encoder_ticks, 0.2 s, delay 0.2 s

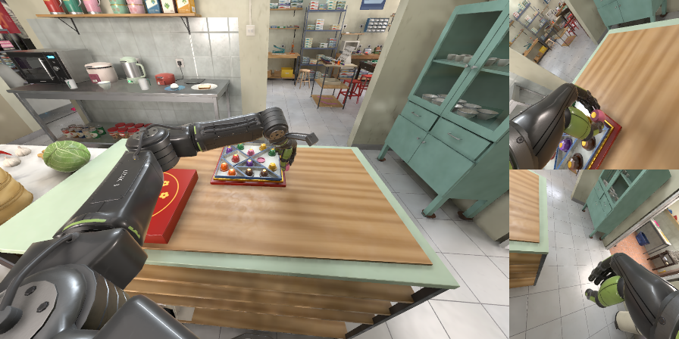R joints 102 106 -59 127 -88 96 -146, 290 -446 229, 0 0 -100, 97 -25 0, 15, tips 15 32 125, 21 62 125, 4 62 125, -12 62 122, -27 64 109. L joints 91 39 -85 90 63 -71 50, 602 168 95, 0 0 -100, -100 7 0, 22, tips 15 -28 124, 24 -65 125, 6 -64 125, -10 -43 57, -22 -41 52. Torso joints 316. Base. Head 27 39. Camera 97 38 477, 70 36 -62, 46 -89 0
3210,3251,1376,3489,1044,3139,389,15,15,32,125,21,62,125,4,62,125,-12,62,122,-27,64,109,3080,2494,1086,3073,2760,1239,2622,22,15,-28,124,24,-65,125,6,-64,125,-10,-43,57,-22,-41,52,316,0,0,2048,2357,2486

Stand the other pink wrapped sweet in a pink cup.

3210,3248,1379,3487,1044,3143,389,15,15,32,125,21,62,125,4,61,126,-13,62,122,-27,64,110,3074,2542,1101,2922,2810,1296,2462,7,15,-31,123,23,-64,124,6,-61,124,-11,-43,57,-21,-41,53,314,0,0,2048,2357,2486
